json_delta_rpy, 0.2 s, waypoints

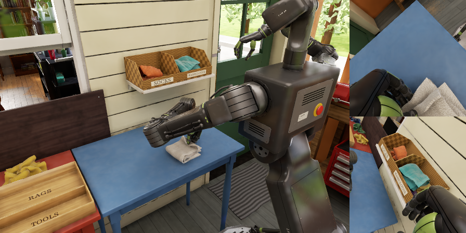R 446 -237 1228, 13 16 -98, 69 70 21, 28, tips 15 25 124, 21 68 125, 4 68 125, -12 68 121, -27 70 109. L 422 110 841, 2 38 -92, -9 92 38, 13, tips 15 -34 124, 22 -62 126, 4 -62 126, -13 -63 122, -29 -63 110. Base. Camera -411 733 1536, 75 -48 -46, -54 -84 -2

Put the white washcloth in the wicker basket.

{"right": {"position": {"x": 0.1, "y": 0.2, "z": 0.0}, "thumb": {"thumb_x": -0.1, "thumb_y": 0.1, "thumb_z": 0.0}, "middle": {"middle_x": -0.4, "middle_y": 0.7, "middle_z": -0.3}, "ring": {"ring_x": 0.0, "ring_y": 0.1, "ring_z": 0.0}, "little": {"little_x": 0.1, "little_y": 0.1, "little_z": 0.0}}, "left": {"position": {"x": 0.0, "y": -1.2, "z": 2.0}, "rotation": {"roll": -0.2, "pitch": 0.1, "yaw": 0.0}, "grip": 0.32, "thumb": {"thumb_x": 0.0, "thumb_y": 10.0, "thumb_z": 0.0}, "index": {"index_x": -1.0, "index_y": -7.0, "index_z": -1.0}, "middle": {"middle_x": 0.1, "middle_y": -7.6, "middle_z": -0.8}, "ring": {"ring_x": 1.0, "ring_y": -6.0, "ring_z": 0.0}, "little": {"little_x": 1.0, "little_y": -6.0, "little_z": -1.0}}}
